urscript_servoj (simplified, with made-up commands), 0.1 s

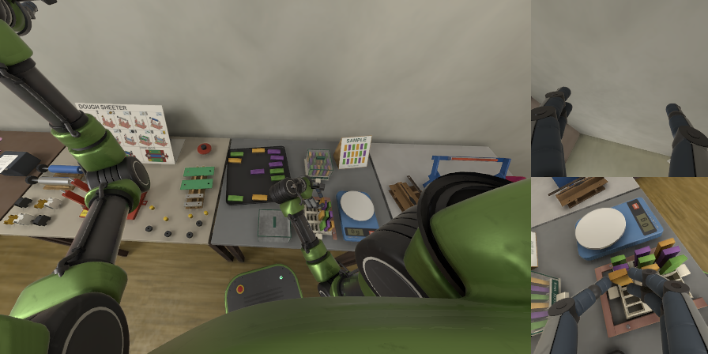R joints -15 -12 125 -59 -94 -165, 364 -319 97, -27 -62 -74, -87 49 -10, 21, tips 0 -20 145, 12 20 147, -12 17 145. L joints 11 63 114 -4 -110 -7, 714 346 728, 94 17 28, 26 16 -95, 126, tips 0 75 145, 12 -74 147, -12 -74 147. Torso joints 589. Base. Head -14 57. Camera 102 -16 781, 53 -13 -84, -24 -97 0
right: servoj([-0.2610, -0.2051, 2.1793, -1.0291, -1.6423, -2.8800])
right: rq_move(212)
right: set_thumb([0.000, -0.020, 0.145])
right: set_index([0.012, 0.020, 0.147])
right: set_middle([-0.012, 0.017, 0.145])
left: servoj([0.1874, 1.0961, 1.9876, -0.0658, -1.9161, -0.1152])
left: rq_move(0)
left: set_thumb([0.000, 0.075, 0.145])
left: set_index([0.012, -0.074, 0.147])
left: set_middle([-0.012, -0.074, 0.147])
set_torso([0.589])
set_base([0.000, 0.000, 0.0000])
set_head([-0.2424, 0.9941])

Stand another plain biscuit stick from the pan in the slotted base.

right: servoj([-0.2700, -0.2205, 2.1700, -1.0397, -1.6242, -2.8416])
right: rq_move(243)
right: set_thumb([0.000, -0.018, 0.145])
right: set_index([0.012, 0.014, 0.145])
right: set_middle([-0.012, 0.017, 0.146])
set_head([-0.2397, 0.9936])
